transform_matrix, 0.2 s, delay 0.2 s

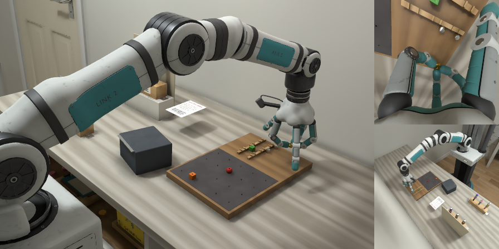R 790 -98 65, 5 -1 -100, 83 -56 5, 12, tips 0 -14 132, 105 -34 136, 9 12 132, -8 11 132, -102 -33 138. Base. Camera -111 -565 622, 64 62 -46, 71 -70 3
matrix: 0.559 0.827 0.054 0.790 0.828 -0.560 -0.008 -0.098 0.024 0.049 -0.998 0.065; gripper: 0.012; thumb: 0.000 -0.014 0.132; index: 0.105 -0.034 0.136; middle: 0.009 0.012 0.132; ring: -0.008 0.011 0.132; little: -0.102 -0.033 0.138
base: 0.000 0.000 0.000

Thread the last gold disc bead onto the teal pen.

matrix: 0.497 0.867 0.045 0.716 0.868 -0.497 -0.008 -0.041 0.015 0.043 -0.999 0.106; gripper: 0.000; thumb: 0.000 -0.009 0.129; index: 0.100 -0.032 0.140; middle: 0.005 0.007 0.128; ring: -0.004 0.007 0.128; little: -0.091 -0.030 0.144
